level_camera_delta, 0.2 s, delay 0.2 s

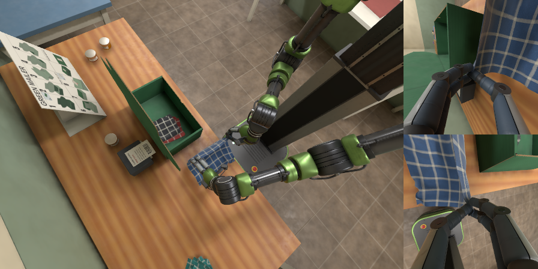R 233 814 274, -44 87 20, -50 -43 75, 0, tips 0 -6 146, 12 6 147, -12 3 148. L 70 815 153, -52 50 69, 30 87 -40, 0, tips 0 6 146, 12 -4 147, -12 -4 148. Base. Camera 934, 11 94 32, 99 -12 0

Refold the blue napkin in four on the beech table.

R509518487503501499501t500512495i500491496m500491496 L509517486498501499500t500488495i500507497m500512495 B500500500
